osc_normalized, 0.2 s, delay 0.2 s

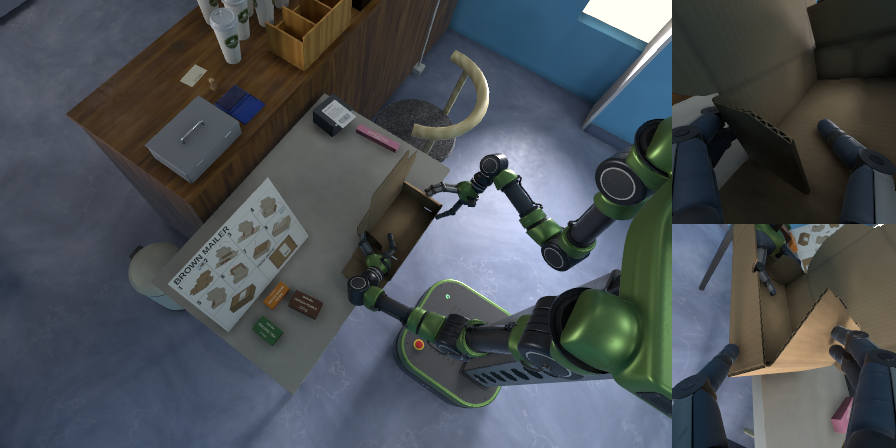R 423 -178 857, 61 69 -40, 61 -8 79, 101, tips 0 -60 147, 12 59 147, -12 59 147. L 531 15 806, 53 -84 -12, -82 -47 -32, 83, tips 0 47 146, 12 -55 146, -12 -51 147. Base. Camera 389 567 2170, 19 -34 -92, -82 -57 4

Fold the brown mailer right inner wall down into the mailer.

[-0.003, 0.025, -0.036, -0.286, 0.041, -0.100, -0.56, 0.000, 0.000, 0.000, 0.000, 0.000, 0.000, 0.000, 0.000, 0.000, 0.000, 0.000, 0.000, 0.000, 0.000, 0.000, -0.36, 0.000, 0.000, 0.000, 0.000, 0.000, 0.000, 0.000, 0.000, 0.000, 0.000, 0.000, 0.000]
